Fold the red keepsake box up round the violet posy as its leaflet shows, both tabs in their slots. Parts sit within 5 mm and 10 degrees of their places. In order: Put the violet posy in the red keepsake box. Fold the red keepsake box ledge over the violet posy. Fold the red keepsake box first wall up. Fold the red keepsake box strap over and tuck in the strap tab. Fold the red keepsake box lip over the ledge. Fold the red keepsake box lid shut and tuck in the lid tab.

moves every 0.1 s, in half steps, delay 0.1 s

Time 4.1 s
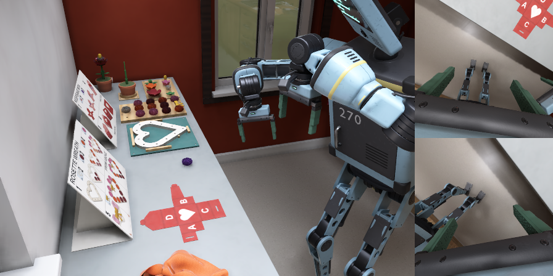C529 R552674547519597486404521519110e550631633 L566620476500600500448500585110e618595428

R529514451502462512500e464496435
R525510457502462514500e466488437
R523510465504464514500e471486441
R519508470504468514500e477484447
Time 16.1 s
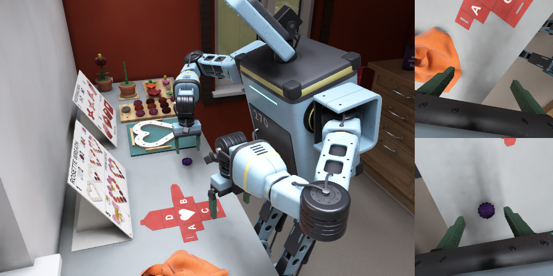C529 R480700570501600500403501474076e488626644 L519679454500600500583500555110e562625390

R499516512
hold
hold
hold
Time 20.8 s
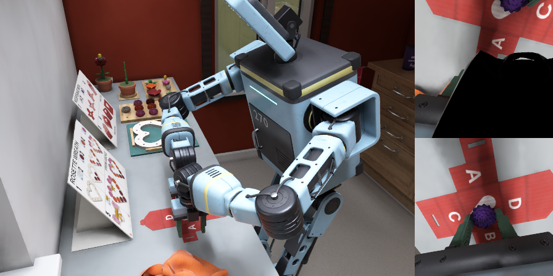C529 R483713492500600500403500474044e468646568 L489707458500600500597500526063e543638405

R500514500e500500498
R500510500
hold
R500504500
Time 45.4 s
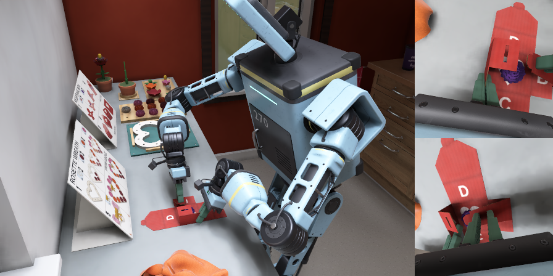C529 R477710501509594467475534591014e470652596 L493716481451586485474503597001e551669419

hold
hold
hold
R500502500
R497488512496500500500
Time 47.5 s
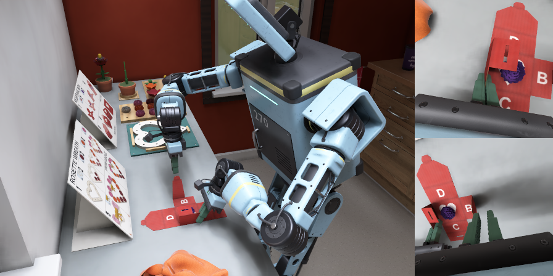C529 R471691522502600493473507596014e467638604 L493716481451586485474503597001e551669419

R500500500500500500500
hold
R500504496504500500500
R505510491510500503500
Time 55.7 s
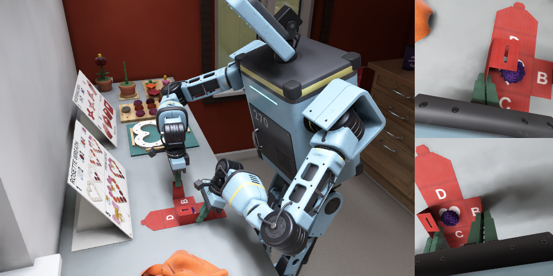C529 R474701514500600498474502596004e466644592 L493716481451586485474503597001e551669419

R498498502
R498496504
R498496504
R500496504
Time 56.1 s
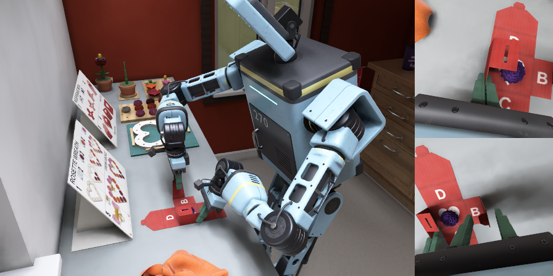C529 R474701515500600499474501596044e466644592 L493716481451586485474503597001e551669419

R500496504
hold
hold
R500500500
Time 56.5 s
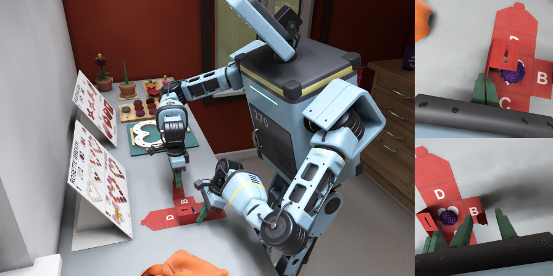C529 R474700515500600499474501596044e466643593 L493716481451586485474503597001e551669419

hold
R498500500500500500517
hold
hold
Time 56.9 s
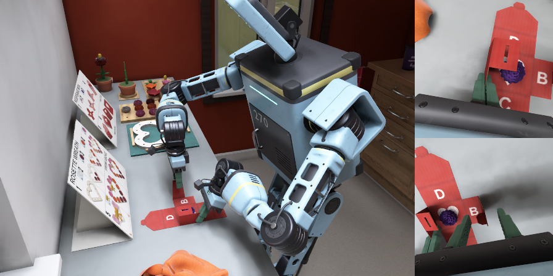C529 R474700516500600499474501596059e466643593 L493716481451586485474503597001e551669419

hold
R500502500498496500500
R498502500491474505500e500492516
R496504500485454510500
R494504499480444512500
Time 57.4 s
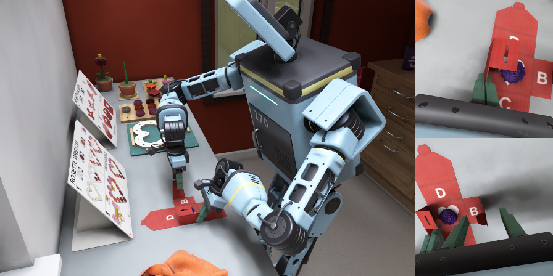C529 R474700515499600496466503594061e466643595 L493716481451586485474503597001e551669419

R498506502480440512500
R498502500480442512500
R496502500478442512500e507490543
R496502500478442512500
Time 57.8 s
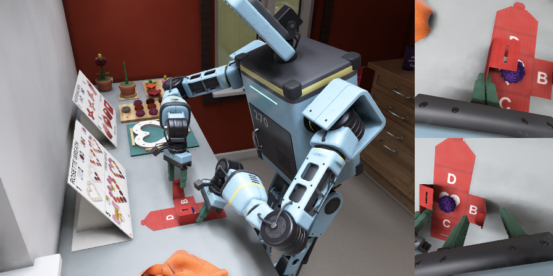C529 R473701516495598482433510574061e468642603 L493716481451586485474503597001e551669419

R498502500480442514500
R500502500480442514500
R500504500480442512500
R502504500478440512500
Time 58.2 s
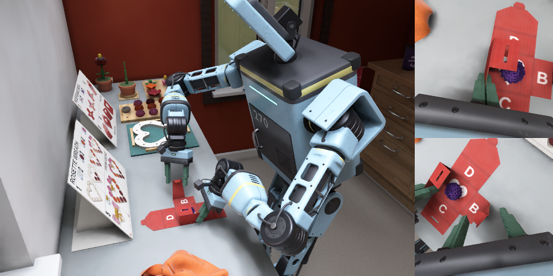C529 R473701515498593464406511532061e470640612 L493716481451586485474503597001e551669419

R502502500478442512500
R502504502478446512500
R502506498479452510500e508494517
R503514492477470503500
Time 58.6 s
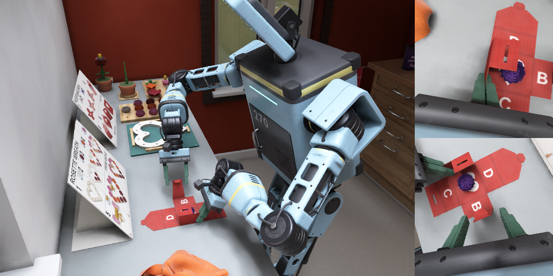C529 R473702516509587451401504488061e473640619 L493716481451586485474503597001e551669419

R502520486476486499500
R506526485474496495500
R504522484475498493500
R501514490484500496500
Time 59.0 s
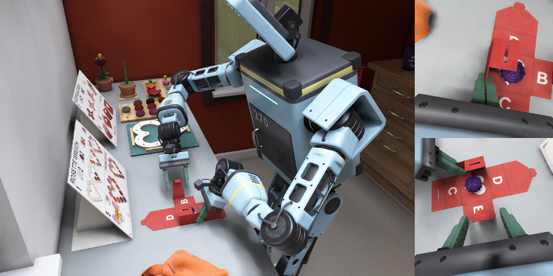C529 R474706513517577438404500474061e475642621 L493716481451586485474503597001e551669419

R498504496496502500477
R500500498500500500500
hold
hold
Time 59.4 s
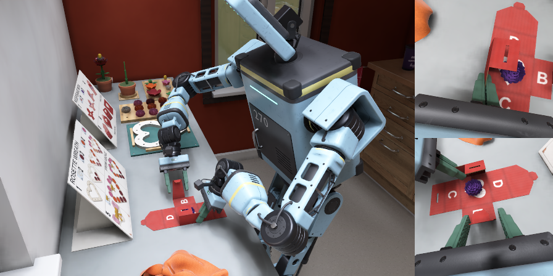C529 R474707512518572433404499474047e476644622 L493716481451586485474503597001e551669419

R500500500
hold
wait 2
R503502490508500501507
R506504481516500504500
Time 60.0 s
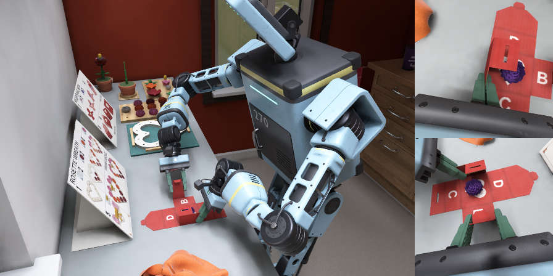C529 R475707512518572433404500474041e476645622 L493716481451586485474503597001e551669419

R507500473518500504500
R507494475514500504500
R505488476510500503500
R505484478506500501500
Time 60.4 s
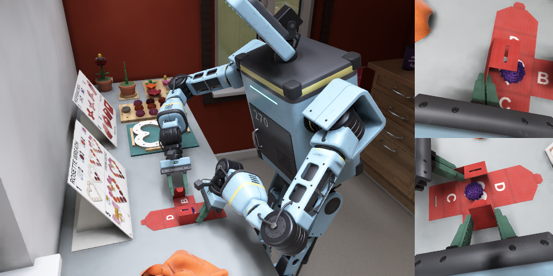C529 R476707507516580442404500474041e473644614 L493716481451586485474503597001e551669419

R505482478504500500500
R505482476
R507486475502500500500
R507488473
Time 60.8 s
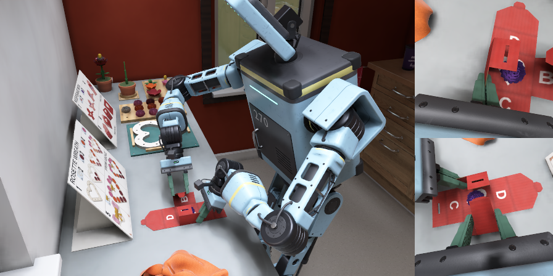C529 R477703502515582444404500473041e470643609 L493716481451586485474503597001e551669419

R507492473
R507494473e491498475
R507498473e491498473
R507500473
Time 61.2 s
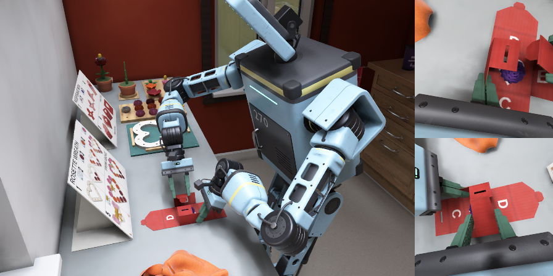C529 R479701496515582445404500474041e469643604 L493716481451586485474503597001e551669419

R504502484
R501502494
R500502500
hold
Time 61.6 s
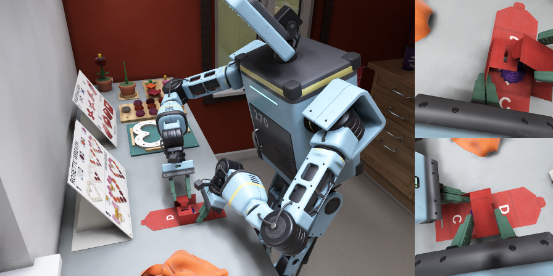C529 R480702493515582445404500474041e468644600 L493716481451586485474503597001e551669419

hold
R500504498508500503500
R501506494516500504500
R501508494521500507500
R500508496523500507500
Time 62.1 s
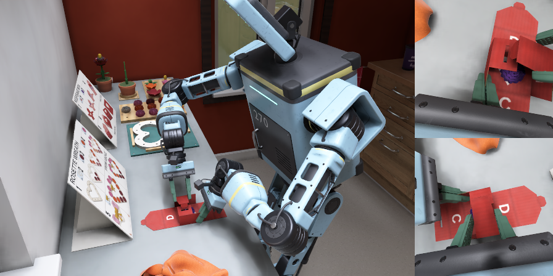C529 R480702493514585449404500474041e467643597 L493716481451586485474503597001e551669419

R500508498522500505500
R500508498518500504500
R500504498512500503500
hold
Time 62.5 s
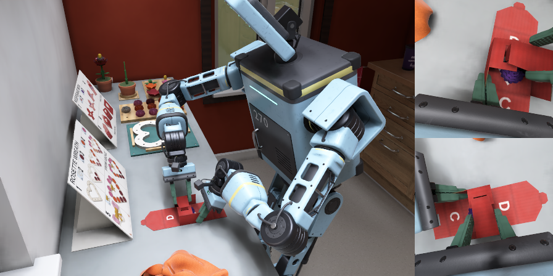C529 R480704493510592463404500474041e465641589 L493716481451586485474503597001e551669419

hold
hold
R500502500504500500500
R500504500508500501500
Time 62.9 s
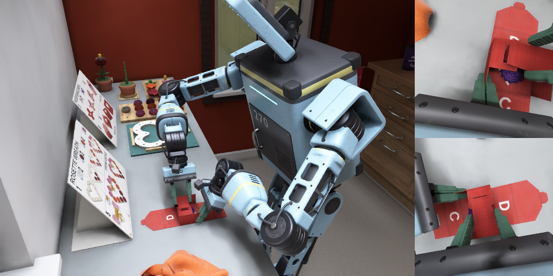C529 R480704493509593465404500474041e465641587 L493716481451586485474503597001e551669419

R500504500510500503500
R500504500510500503500
R500508500518500504500
R500514500524500505500
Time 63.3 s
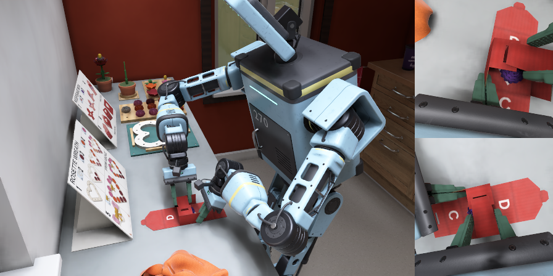C529 R480705493507596472403500474041e465640584 L493716481451586485474503597001e551669419

R502512500518500504500
hold
R500506504502500500500
hold
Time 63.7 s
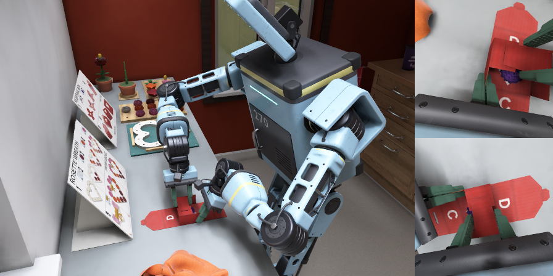C529 R480706492505598482403500474041e464639577 L493715481451586485474503597001e551669419

hold
R500504502 L502504498
R500502502502500500520 L502500500
hold
hold
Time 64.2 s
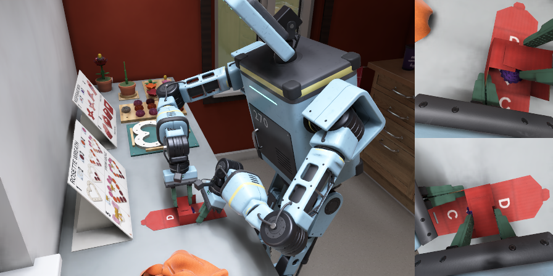C529 R480706492505598483403500474041e464639577 L493715481452586485474503597001e551669419

hold
hold
hold
hold
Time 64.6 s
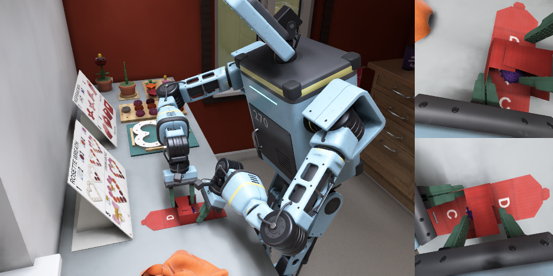C529 R480706492504598483403500474061e464639577 L493715481452586485474503597001e551669419

R500500498
L500500500498500498510
L500500500498500498509
L500500500500500500500
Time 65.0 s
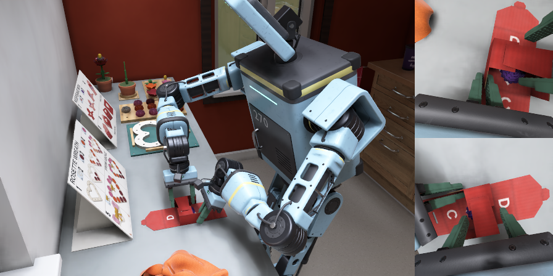C529 R480706492504598483403500474061e464639577 L493715481453587484474504597011e551669420

hold
hold
hold
R502480504500504498500 L516478504500500500509
R503460506500512498540 L532452504500504500500e497486488
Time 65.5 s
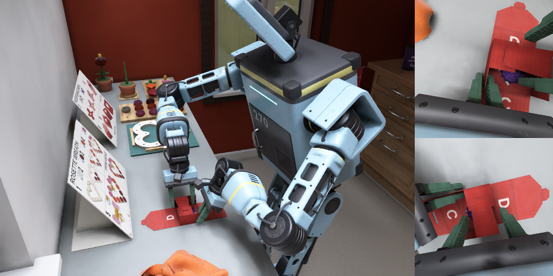C529 R480706492504598483403500474061e464639577 L493715481452586484474504597010e551669420

R506458515502522498540 L539438497500514500500e504472468
R511472525504534496540 L536440486500528500482
R514480532504544496532e495488522 L517456478502544500500
R518486534506550497500 L497472471502558500500
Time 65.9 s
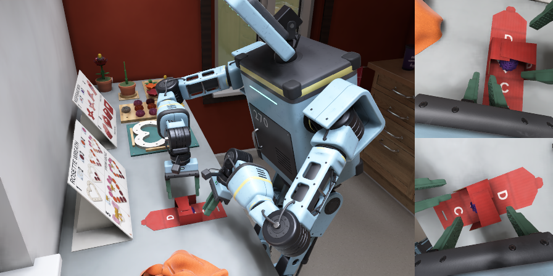C529 R481699495504599483401501486085e463635580 L499705481451586488482503598019e552664413

R525494531506552497500 L485486470502562500500
R533500524506552497500 L481492470502564500500
R541506515506552497500 L479496471502564498500
R546510505506552497500 L479496471502564500500e525436461
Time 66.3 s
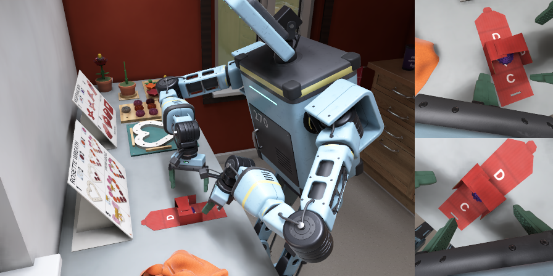C529 R486696502500599487404504528110e463636583 L498699474451586513529502596000e561651399

R550512502506552497500 L474496479502566500500e511442473
R550514502506552497500 L469498488502564500500e491458489
R550514502507552495500 L461502509504564500500
R552520502507554495500 L455512527502564500500
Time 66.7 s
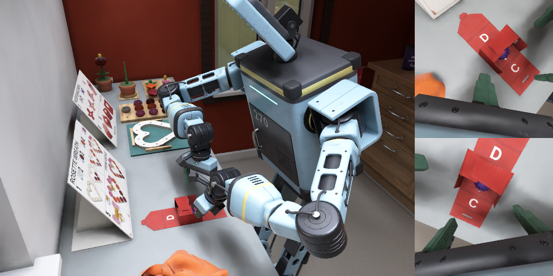C529 R497698503498600492422503562110e465640577 L493699470463586535570501571000e563640393

R553524496506554497500 L450510534502564502500
R557534493506552497500 L454512531502562500500
R562540489504552496500e527544459 L472506519502540500500
R558538487504550496500
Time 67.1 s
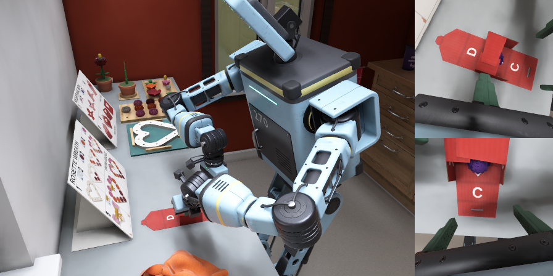C529 R508704502499600498452502588110e469649570 L483701476483585550595500532000e550640400

R537524492504532498500
R514508498
hold
hold
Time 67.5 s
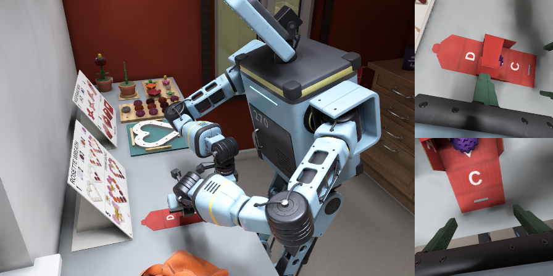C529 R516709500500600500475500597110e473655564 L482701477486585551597500526000e548640401

R500518500 L500512502
R502532500 L500522502
R502532502 L498524502
R498524502 L498518500
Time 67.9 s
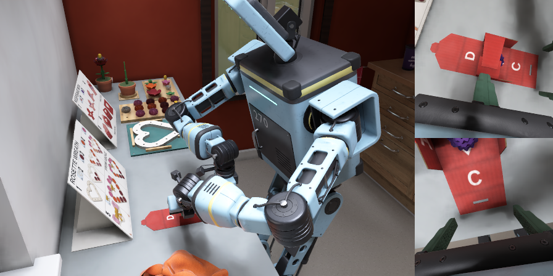C529 R517713500500600500474500597110e474657565 L482704477487585551597500526000e548641402

R498520500 L500518500
R500516500 L500516500
L500510500
hold
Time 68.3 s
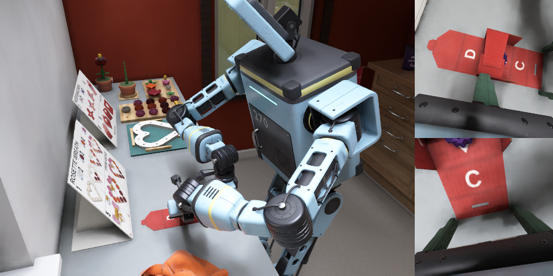C529 R516717500500600500474500597109e475659566 L481707477486585551597500526000e548643403

hold
L500508500
L500510500
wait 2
R500506502500500500485
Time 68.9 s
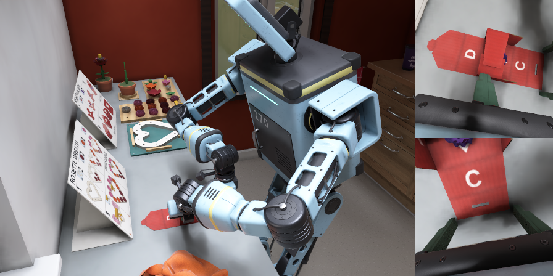C529 R516717500500600500474500597109e475659566 L481707477486584552597500526000e548644403

R500504500
hold
hold
hold
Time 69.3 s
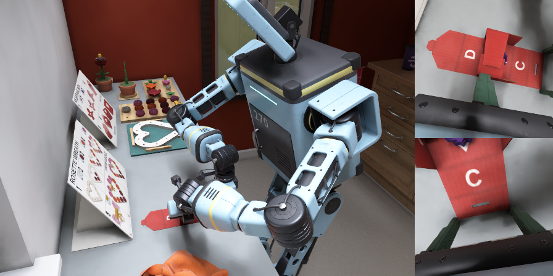C529 R517717500500600500474500597099e475659566 L481707477486584552597500526000e548644403

R498502500500498498500
R498490500504498484500
R498478500507498471500
R496470498508500465500
R494470497508500465500
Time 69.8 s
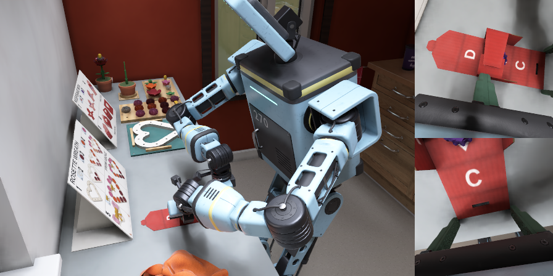C529 R516714501511599503474500596099e474658568 L481707477486584552597500526000e548644403

R492470497508500463500
R490472497510500465500
R488474497510500465500
R488476497508500467500e498496498
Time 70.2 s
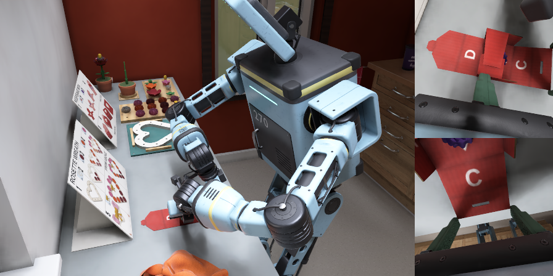C529 R515708500538592510474500596099e473658569 L481707477486584552597500526000e548644403

R492486497504500480500
R496494498501502494500
L502510500498500500500
R500502500498500504511
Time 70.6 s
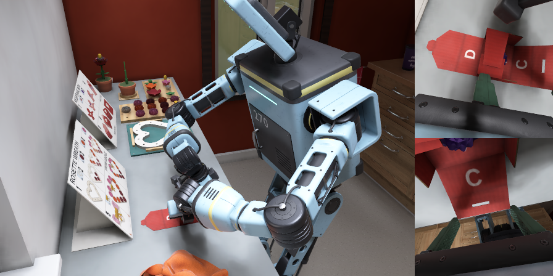C529 R514705500552584514474500597099e473657569 L481707477486584552597500526000e548644403

R504514500493500521500
R506526503489500543500
R506528503488500551500
R504526500486500553500
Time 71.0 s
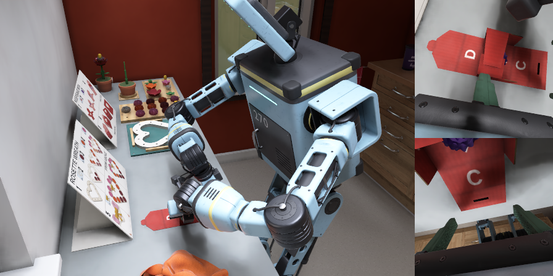C529 R514708500538592510474500596110e473656569 L481707477486584552597500526000e548644403

R502524500486500553500
R502524500486500553500
R502522500486500553500
R502518500486500549500
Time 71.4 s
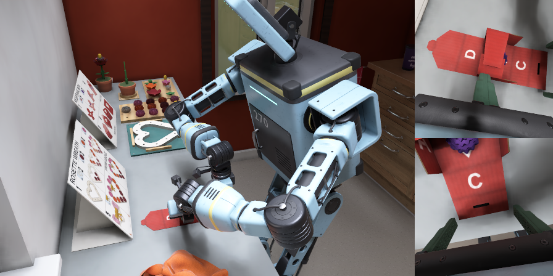C529 R515713500500600500474500596110e473656565 L481707477486584552597500526000e548644403

R500510500490500531500e509500475
hold
R498500500
hold
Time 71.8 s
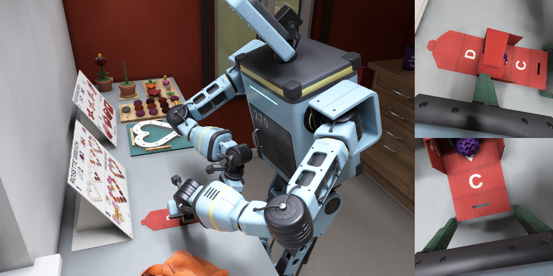C529 R515715500476597493474501596110e475656560 L481707477486584552597501526000e548644403

R500500500500500500492
hold
hold
R498500500502500498492
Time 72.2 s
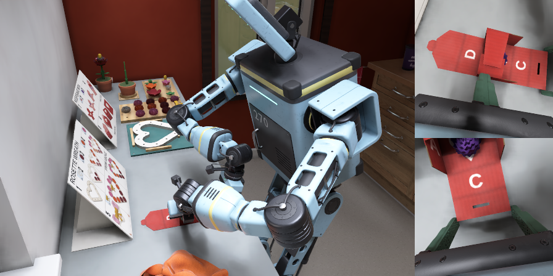C529 R516715500476597493474501596102e475657560 L481707477486584552597500526000e548644403

hold
R498502500500500500500
R498502500500500498492
R498498500504500486500
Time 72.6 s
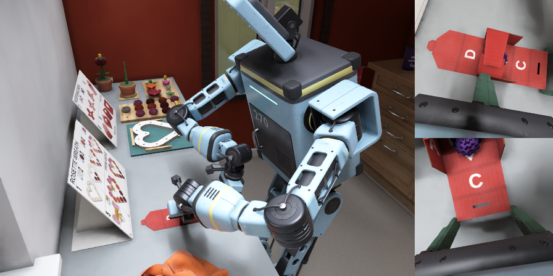C529 R516715500477597493474501596099e475657560 L481708477486584552597501526000e548644403

R498494500507500473500
R498494500510500465500
R498494500510500463500
R496494498510500465500
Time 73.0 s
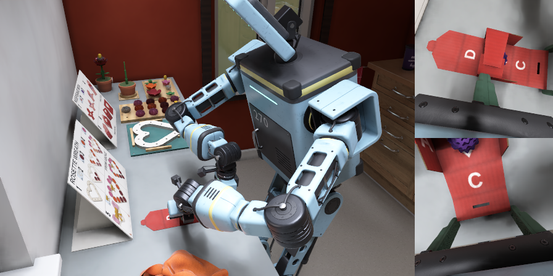C529 R515714500498600499473500596099e474656565 L481708477485584552597501526000e548644403

R496492498510500465500
R494490497510502465500
R492488497508502465500e497496510
R492490497508500465500
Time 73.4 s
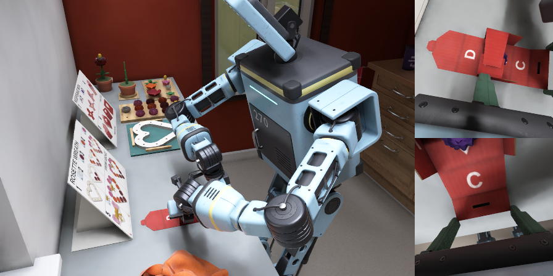C529 R515712500525597507474500596099e473657568 L481708477485584552597501526000e548644403

R490490497510500465500
R490490497510502467500
R490490497508502469500
R492496497504502480500
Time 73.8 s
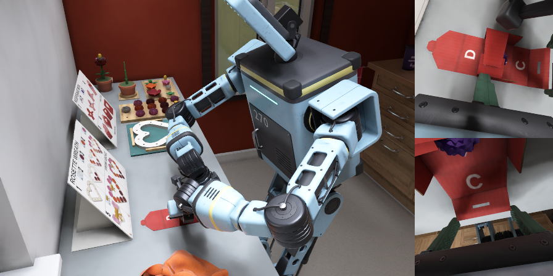C529 R513709500549586513473500596099e473657569 L481708477485584552596501526000e549643403

hold
hold
R486496496497502510507
R475492493494502517500
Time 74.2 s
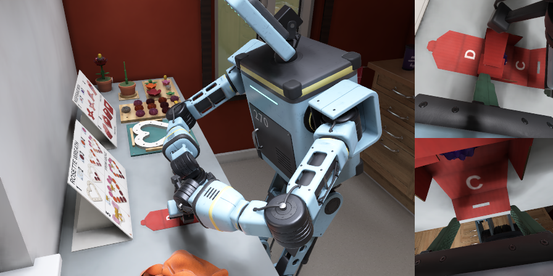C529 R513709500554583515474500596099e474658568 L481708477485584552596501526000e548643403

R467492490493500529500
R467498490490500537500
R471504491489500539500
R471508491489498539500
